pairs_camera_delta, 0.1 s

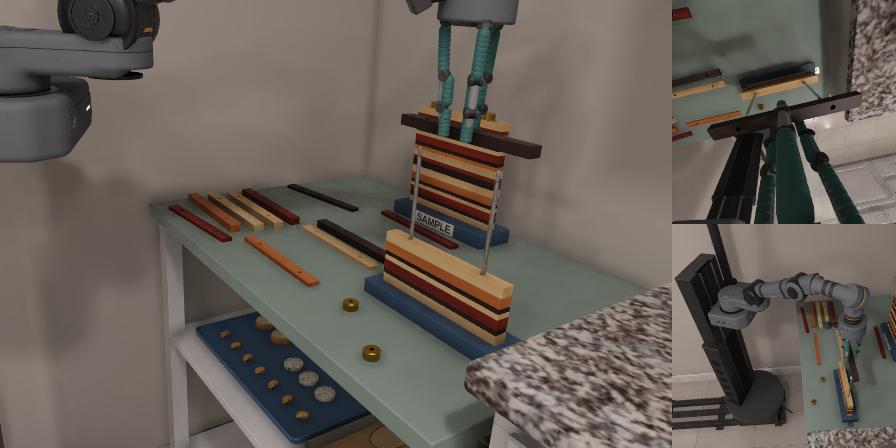R 172 -131 819, -6 94 33, 90 19 -38, 32. Base. Camera 442, 5 -94 -34

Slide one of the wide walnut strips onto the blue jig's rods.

position x=-3 y=+7 z=+0 grip=-9 | base forward=+0 left=+0 turn_left=+0.0
